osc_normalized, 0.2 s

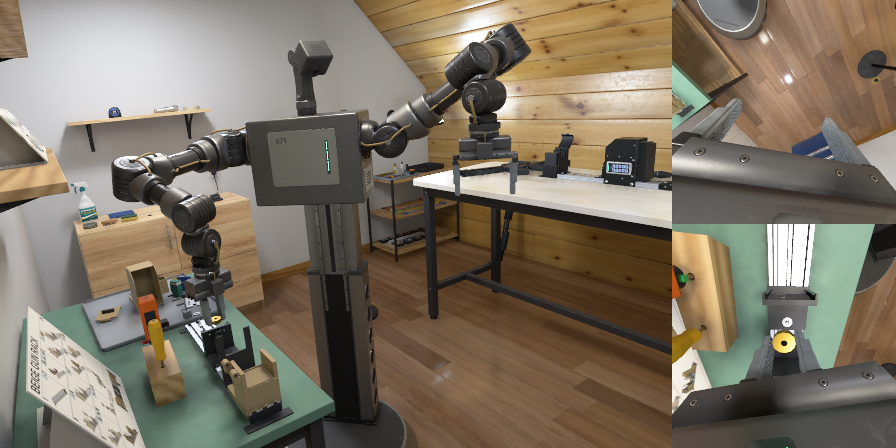R 491 -164 996, -1 0 -100, -88 48 1, 29. L 354 513 1282, 0 0 -100, 0 100 0, 110. Base. Camera 1465 471 1527, -92 -27 -27, -25 96 -9

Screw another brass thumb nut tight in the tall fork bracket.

[0.139, 0.190, -0.126, -0.001, -0.002, -0.078, 0.63, 0.000, 0.000, 0.000, 0.000, 0.000, 0.000, -1.00, 0.000, 0.000, 0.000]
